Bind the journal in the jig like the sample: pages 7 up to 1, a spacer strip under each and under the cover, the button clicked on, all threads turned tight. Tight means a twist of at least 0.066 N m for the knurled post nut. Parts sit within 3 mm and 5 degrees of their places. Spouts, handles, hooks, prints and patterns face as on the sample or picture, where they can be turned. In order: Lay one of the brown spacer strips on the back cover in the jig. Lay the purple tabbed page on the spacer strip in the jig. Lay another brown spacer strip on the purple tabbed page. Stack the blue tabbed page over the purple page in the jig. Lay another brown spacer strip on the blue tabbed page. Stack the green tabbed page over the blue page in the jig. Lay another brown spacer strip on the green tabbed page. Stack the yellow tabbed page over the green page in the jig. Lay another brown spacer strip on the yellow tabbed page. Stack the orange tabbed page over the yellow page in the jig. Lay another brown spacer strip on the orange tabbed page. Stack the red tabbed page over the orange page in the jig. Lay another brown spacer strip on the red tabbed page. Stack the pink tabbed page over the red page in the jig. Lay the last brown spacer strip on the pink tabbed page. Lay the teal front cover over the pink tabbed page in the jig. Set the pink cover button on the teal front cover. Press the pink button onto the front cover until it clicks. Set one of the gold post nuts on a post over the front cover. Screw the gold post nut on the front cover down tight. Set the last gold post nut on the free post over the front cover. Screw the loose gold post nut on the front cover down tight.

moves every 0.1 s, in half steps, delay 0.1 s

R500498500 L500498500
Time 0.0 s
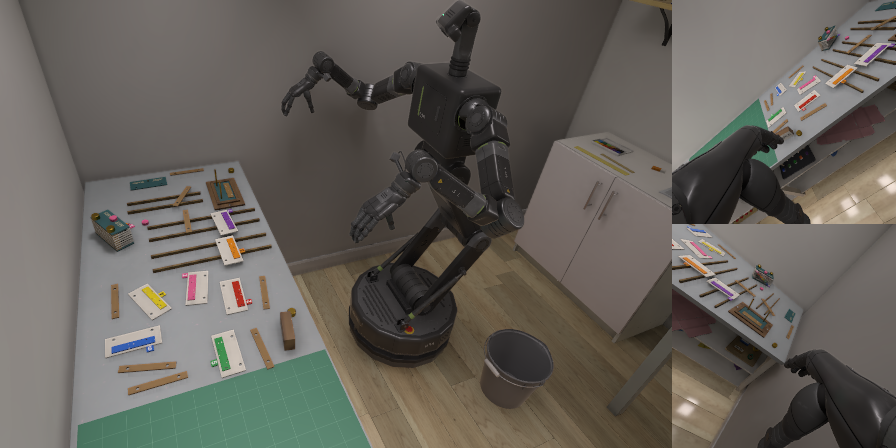C536 R472679691500600500407500464096t515488623i521606624m504606625r487607622l472604602e549675734 L537676491500600500593500536096t515512623i521394624m504394625r487393622l472396602e627668500

R500504500 L500504500
R500516500e503508508 L500516500e504512497
R502532501e503520512 L500532500e504526495
R503548499e505534513 L502548501e507538494
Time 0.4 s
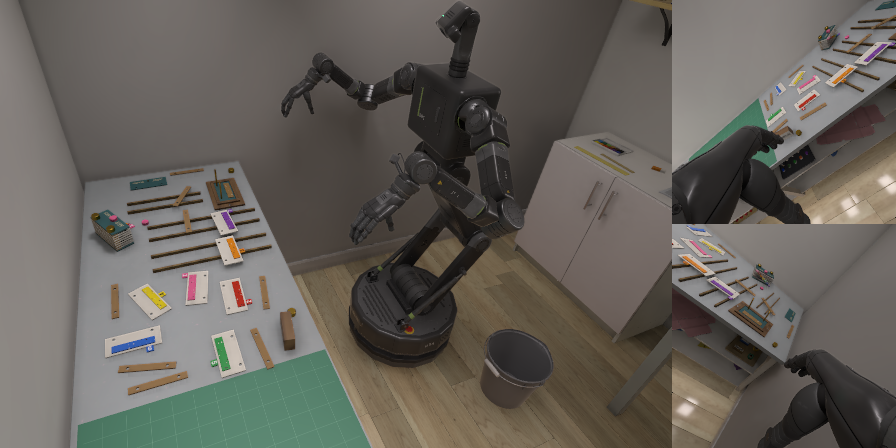C536 R472683691500600500407500464096t515488623i521606624m504606625r487607622l472604602e549677735 L537680491500600500593500536096t515512623i521394624m504394625r487393622l472396602e627670500

R500554500e506540510 L502556501e509540495
R500552500e505540509 L500554500e506542496
R500546500e501538507 L500546500e503540495
R500542500e499538506 L501542498e501540494
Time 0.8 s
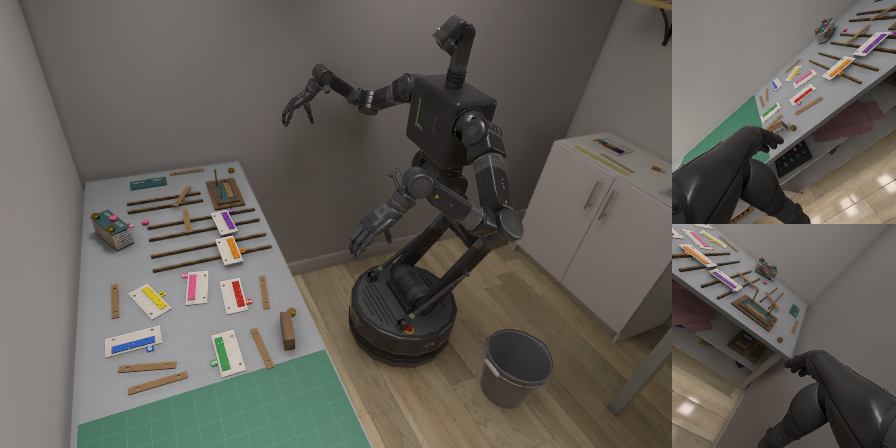C536 R472694691500600500407500464096t515488623i521606624m504606625r487607622l472604602e550685737 L537691491500600500593500536096t515512623i521394624m504394625r487393622l472396602e629678499

R499498502 L499498502
hold
hold
L499498497
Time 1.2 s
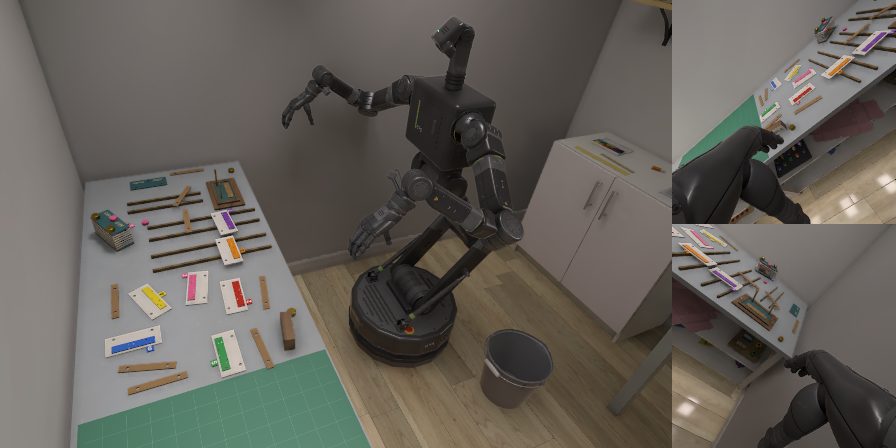C536 R472693691500600500407500464096t515488623i521606624m504606625r487607622l472604602e550685737 L537691491500600500593500536096t515512623i521394624m504394625r487393622l472396602e629678499

hold
hold
Rm500497500
Ri498500500m500480498r500487501l500497502
Ri496500500m501453483r500460494l502476507
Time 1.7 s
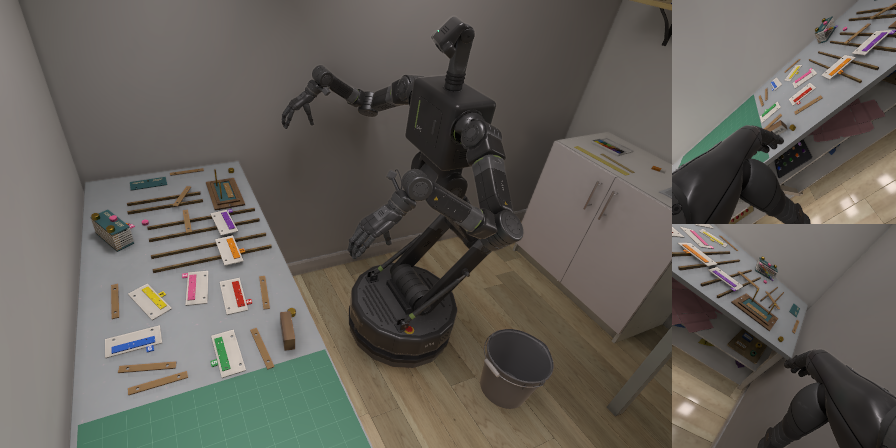C536 R472693691500600500407500464096t515488623i521606624m504604625r487606622l472604602e550685737 L536691491500600500593500536096t515512623i521394624m504394625r487393622l472396602e629678499

Ri495500500m502445459r502439468l506444494
Rm502461454r503450451l507440465
Ri498500500m501485468r502476457l504463454
Rr501495479l501492467
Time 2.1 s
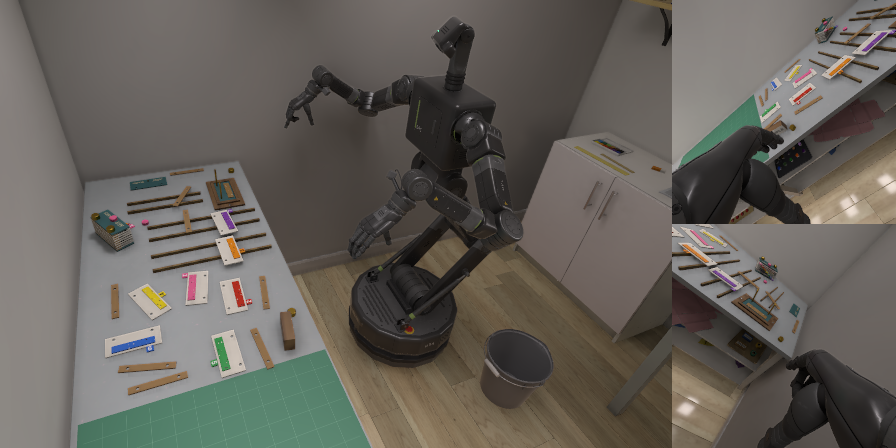C536 R472693691500600500407500464072t515488623i516604624m506544582r490541583l478540584e550685737 L536691491500600500593500536096t515512623i521394624m504394625r487393622l472396602e629678499

Rm500500496l500501486
Rt500501500i500499500r500501494l501501494
R504498497500496500500t500506501i500493501r500501495 L505498503500504500500
R511498496500490500500t500511501i500489501 L513498506500510500500
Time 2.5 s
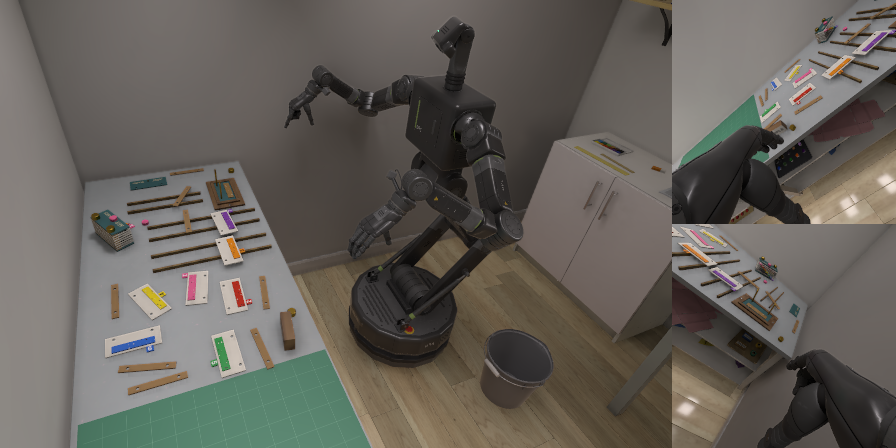C536 R472693691500600500407500464070t515489623i516604624m506544574r490540568l479539560e550685737 L537691491500600500593500536096t515512623i521394624m504394625r487393622l472396602e629678499

R522498495500478500500t500514500i500486498 L526498515500522500500
R537500493500466500500t500513495i500486491 L542500524500534500500e548494501
R550500488500452500500t500512489i500486484 L560502533500546500500e564494506
R562500485500442500500t501512484i501489486 L572506539500558500500e569500513
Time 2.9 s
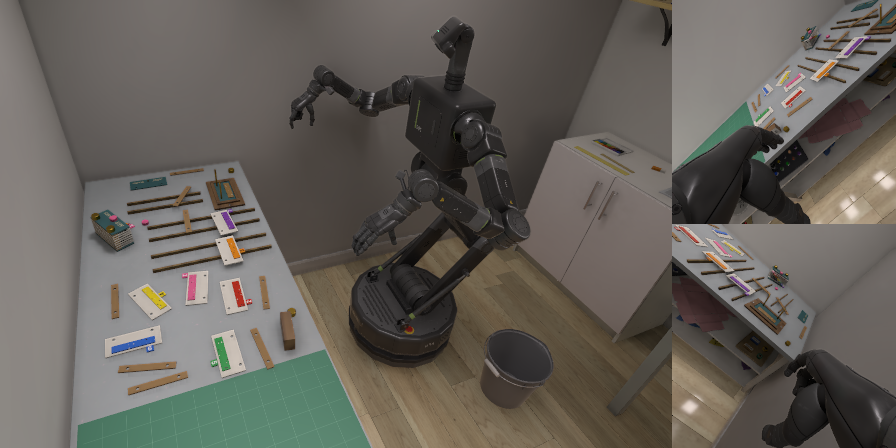C536 R477694690500600500415500448043t515506622i516585619m506544574r490540566l479539559e554686739 L543691494500600500598500519096t515512623i521394624m504394625r487393622l472396602e638676499

R568506483500436500500t501510487i501490492 L578516541500564500500e567512523
R568520483500434500500t501512492i501490497 L579534544501566498500e557532534
R559536484499440497500t500510497i501490499 L571548541501560498500
R551548487499448497500t501511499i501495500 L561556534501552498500
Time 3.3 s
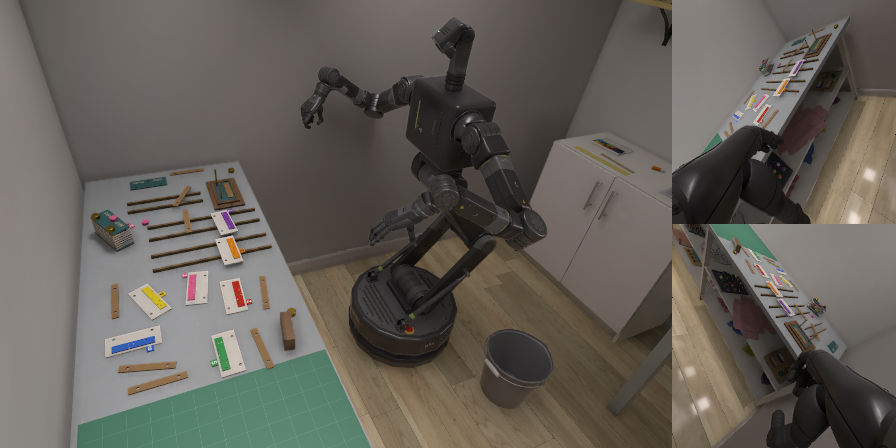C536 R491696687499600500446500416022t517520607i517571608m506544574r490540566l479539559e560689739 L559695503500600499597500475096t515512623i521394624m504394625r487393622l472396602e651682505

R536546490501464498500t501508500i501495500 L542548524501538498500
R522532495500476500500t500498500i501497499r500500499 L526534515501524498500
R511516496500488500500t499494500i500499500 L513518506501512498500
Rt500499500i500499500 L505508503
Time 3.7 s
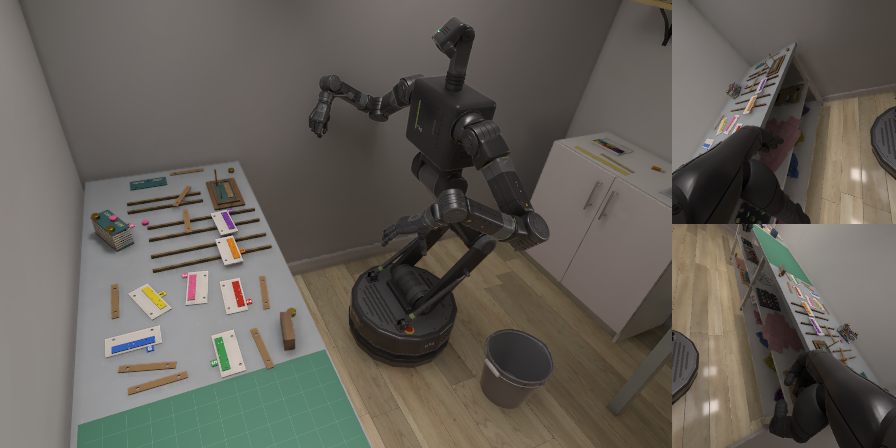C536 R498704685500600500467500406013t517526606i518565607m506544574r490540566l479539559e564692738 L567704507500600499588500453096t515512623i521394624m504394625r487393622l472396602e655686510

Rt500503500
hold
Rt500502499i500497499
Rt501511496i502489495m500500498r500500498l500500499
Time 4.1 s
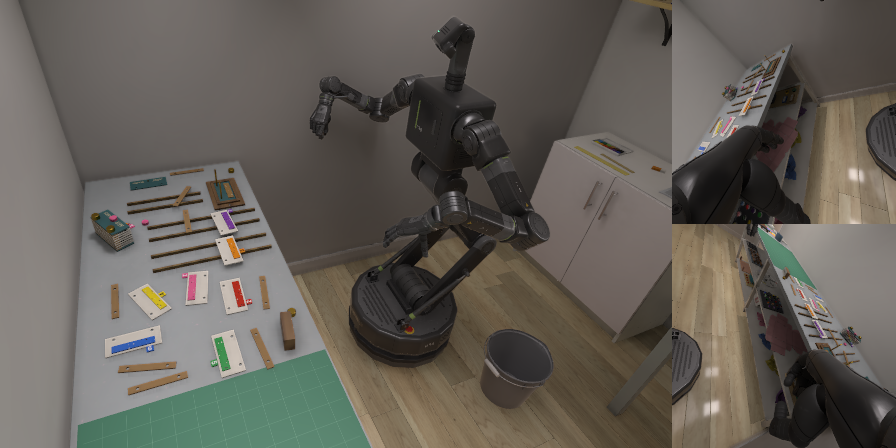C536 R498704685500600500468500405012t517527606i518564607m506544574r490540566l479539559e564692738 L567704508500600500588500452096t515512623i521394624m504394625r487393622l472396602e655686510

Rt500502500i499500500m501500500r500500501l500500501
R496500500t500499501i499503502m500500501r500500501l500500501 L496498498
Rt500496502
hold
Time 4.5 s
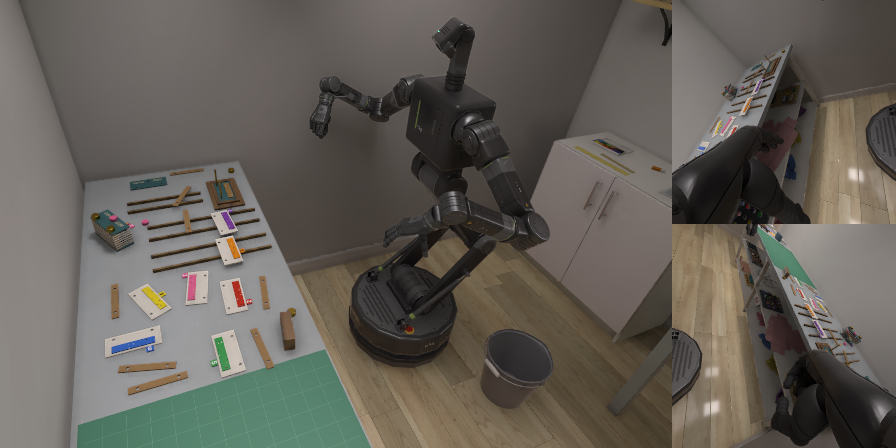C536 R498704685500600500468500405008t517530606i518563607m506544574r490540566l479539560e564691738 L567704508500600500588500452096t515512623i521394624m504394625r487393622l472396602e655686510

Ri500501500
hold
L498500499
B501500502
B504501509
B509503521
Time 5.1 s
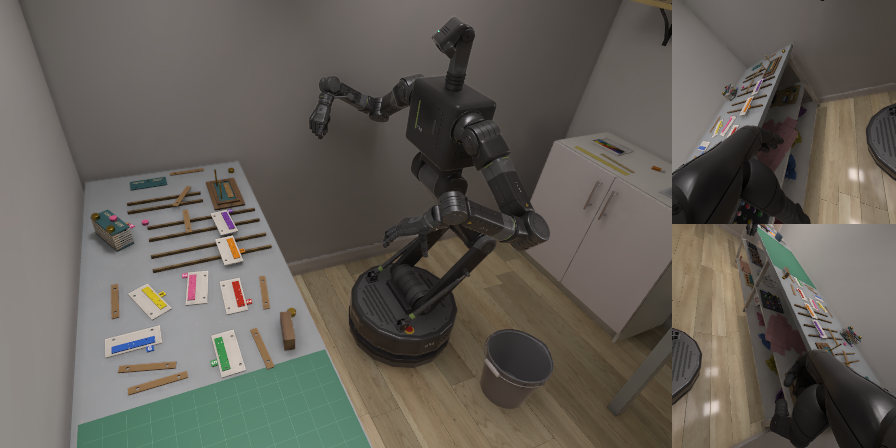C536 R497704684500600500468500405009t518530606i518564608m506544575r490540566l479539560e562691738 L568704507500600500588500453096t515512623i521394624m504394625r487393622l472396602e655686510

B516506535
B521508548
B526509559
B530511568
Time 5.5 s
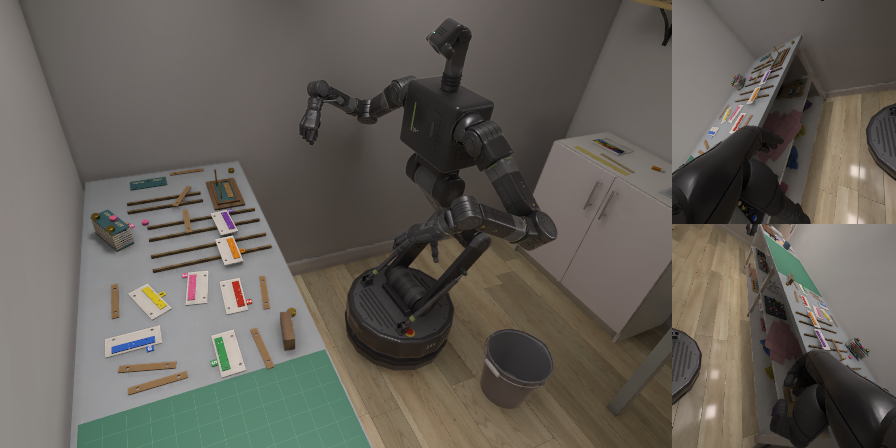C536 R484705663500600500481500402009t518530606i518564608m506544575r490540566l479539560e542691725 L577704497500600500594500465096t515512623i521394624m504394625r487393622l472396602e663686511

B533512574
B533513576
B534513578
B533513577
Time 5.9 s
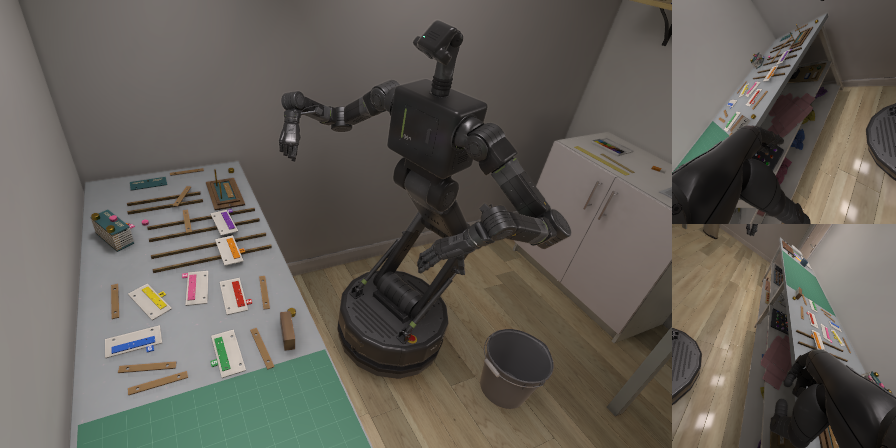C536 R468705625500600500503500400009t518530606i518564608m506544575r490540566l479539560e511691698 L595704483500600500599500486096t515512623i521394624m504394625r487393622l472396602e677686516

B531512573
B528511565
B524509555
B520507545
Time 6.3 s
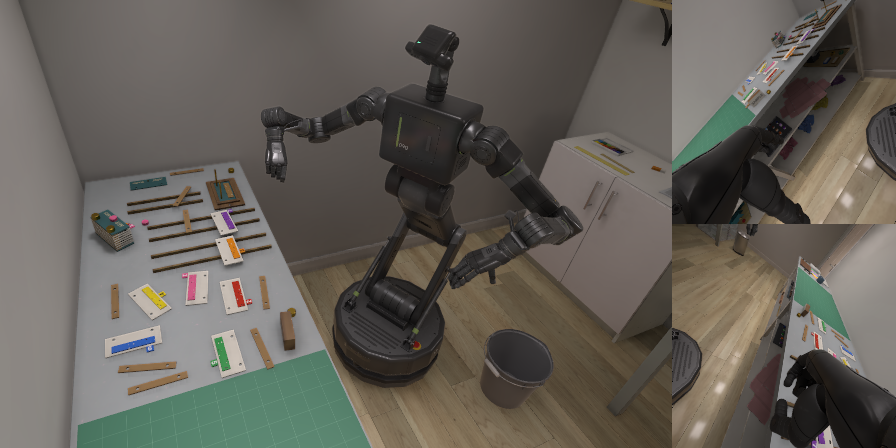C536 R462705588500600500522500402009t518530606i518564608m506544575r490540566l479539560e490691668 L614705474500600500600500506096t515512623i521394624m504394625r487393622l472396602e688686522

B514505531
B508502517
B505500509
B513498513
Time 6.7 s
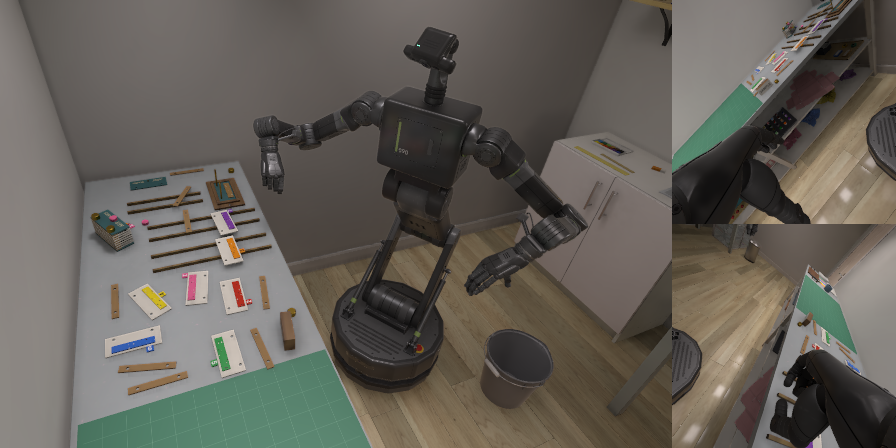C536 R461704576500600500528500404009t518530606i518564608m506544575r490540566l479539560e484691658 L620705471500600500599500512096t515512623i521394624m504394625r487393622l472396602e691686524

B528496525
B543495539
R488506483 B553494548
L492502489 B558494553
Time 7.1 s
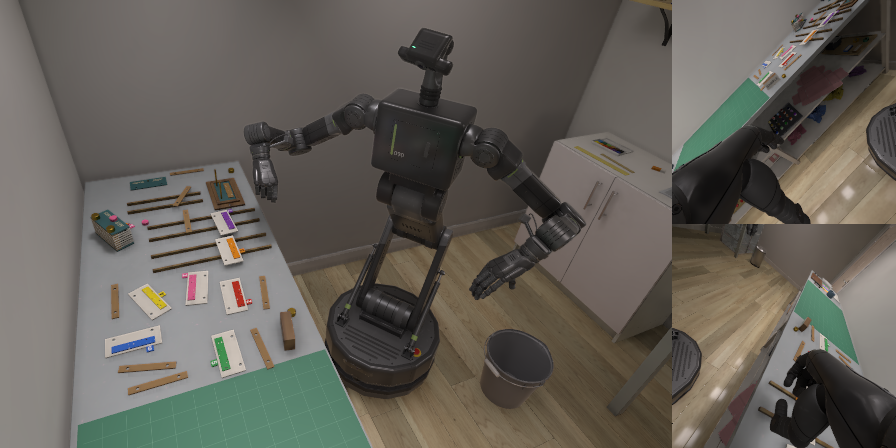C536 R453705552500600500538500407009t518530606i518564608m506544575r490540566l479539560e467691634 L622704464500600500598500522096t515512623i521394624m504394625r487393622l472396602e687685522

B558494553
B551495547
B540496538
B525497524
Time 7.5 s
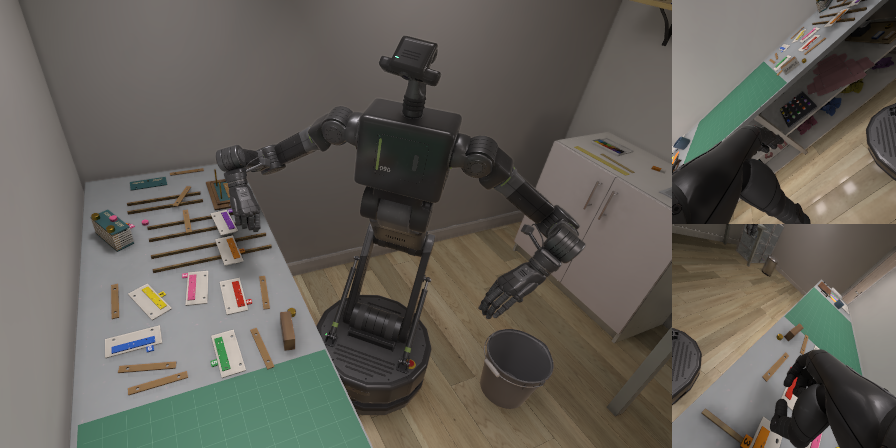C536 R446705516500600500550500413009t518530606i518564608m506544575r490540566l479539560e450691601 L625705452501600500594499535096t515512623i521394624m504394625r487393622l472396602e682686521

B512498511
B510496508
B520492515
B536487527
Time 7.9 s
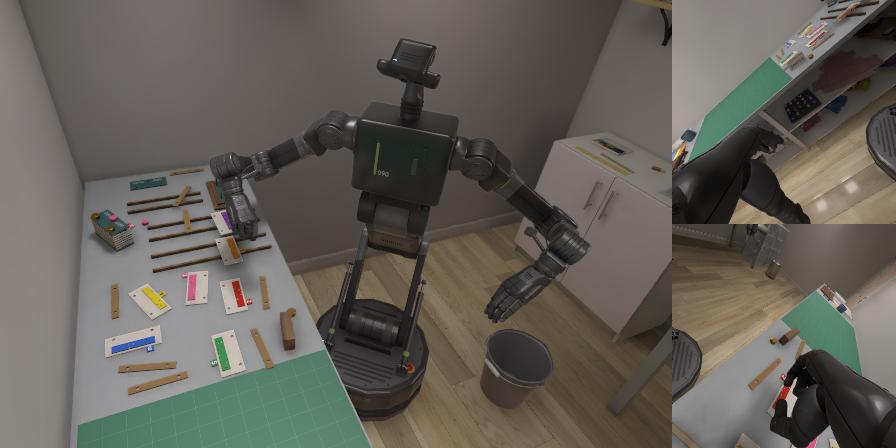C536 R446704509499600499553500415009t518530606i518564608m506544575r490540566l479539560e444692592 L628704451500600499592500539096t515512623i521394624m504394625r487393622l472396602e680686520

B549483535
B557481540
B558481541
B552482538
